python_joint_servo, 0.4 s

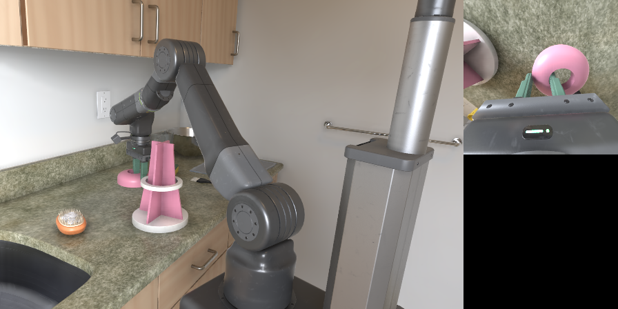R joints 6 55 57 0 68 -94, 692 -136 77, 0 0 -100, 100 -5 0, 34. Torso joints 529. Base. Camera -293 540 479, 62 -74 -25, -75 -66 8
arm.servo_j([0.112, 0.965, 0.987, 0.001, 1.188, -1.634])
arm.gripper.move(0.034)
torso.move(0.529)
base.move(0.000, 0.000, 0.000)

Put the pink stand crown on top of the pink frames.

arm.servo_j([0.142, 0.782, 1.070, -0.009, 1.293, -1.990])
arm.gripper.move(0.024)
